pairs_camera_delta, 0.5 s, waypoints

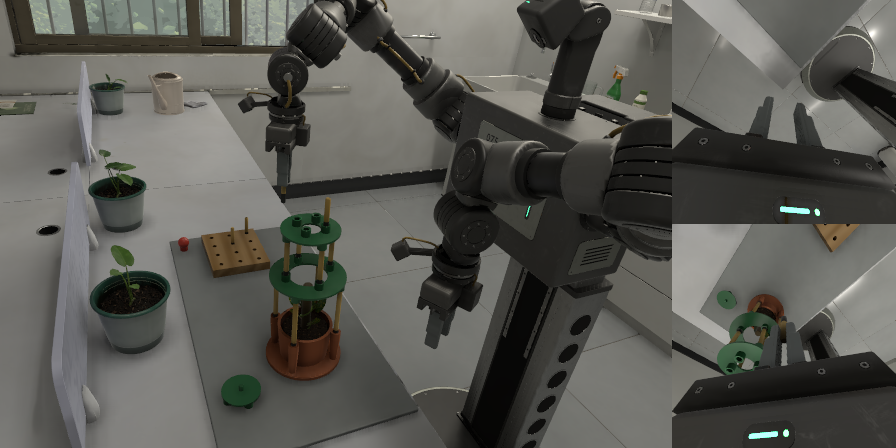R -104 -91 966, -9 87 49, 16 -47 86, 9. L 164 176 784, -8 87 49, 60 -35 72, 30. Base. Camera 773, 8 -87 -49

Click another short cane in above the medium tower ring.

R: position x=+50 y=+16 z=-130 rotation rx=+0.7 ry=-6.1 rz=-3.6 grip=-9 | L: position x=+0 y=+0 z=+0 | base forward=+0 left=+0 turn_left=+0.0
